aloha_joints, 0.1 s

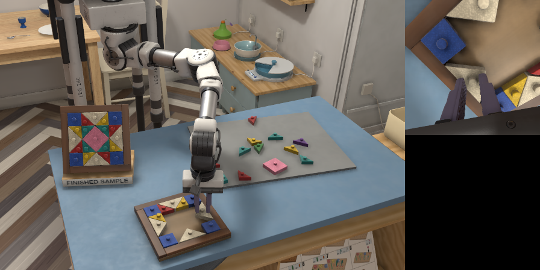R joints -38 98 105 69 77 80 -5, 871 55 40, 0 1 -100, -40 -92 0, 20. Torso joints 676. Base. Camera 1786 -343 936, -77 33 -54, 39 92 1
[-0.662, 1.719, 1.831, 1.200, 1.339, 1.393, -0.091, 0.18, 0.676, 0.000, 0.000, 0.000]

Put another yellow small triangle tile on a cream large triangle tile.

[-0.698, 1.755, 1.809, 1.236, 1.319, 1.416, -0.090, 0.18, 0.676, 0.000, 0.000, 0.000]
